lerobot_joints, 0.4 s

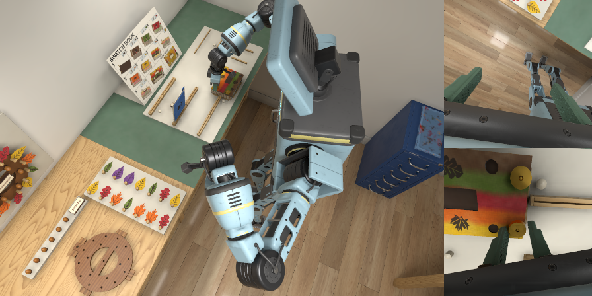R joints 89 63 -110 107 76 -64 47, 383 -352 866, 0 0 -100, -2 100 0, 32. L joints 123 71 -81 128 118 -110 62, 282 320 1229, 0 0 -100, 0 -100 0, 110. Torso joints 514. Base. Camera 260 647 2120, 2 -46 -89, -98 -16 6
{"right_j1.pos": 88.6, "right_j2.pos": 63.2, "right_j3.pos": -110.5, "right_j4.pos": 107.3, "right_j5.pos": 75.9, "right_j6.pos": -63.6, "right_j7.pos": 47.0, "right_grip.pos": 29, "left_j1.pos": 123.5, "left_j2.pos": 71.4, "left_j3.pos": -80.8, "left_j4.pos": 127.6, "left_j5.pos": 118.2, "left_j6.pos": -110.2, "left_j7.pos": 62.1, "left_grip.pos": 100, "t1.pos": 514.2, "forward.pos": 0.0, "left.pos": 0.0, "turn_left.pos": 0.0}

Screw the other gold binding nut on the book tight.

{"right_j1.pos": 89.9, "right_j2.pos": 62.5, "right_j3.pos": -112.7, "right_j4.pos": 107.3, "right_j5.pos": 76.2, "right_j6.pos": -63.0, "right_j7.pos": -4.6, "right_grip.pos": 29, "left_j1.pos": 123.3, "left_j2.pos": 71.3, "left_j3.pos": -81.0, "left_j4.pos": 127.6, "left_j5.pos": 118.1, "left_j6.pos": -110.2, "left_j7.pos": 62.0, "left_grip.pos": 100, "t1.pos": 514.6, "forward.pos": 0.0, "left.pos": 0.0, "turn_left.pos": 0.0}
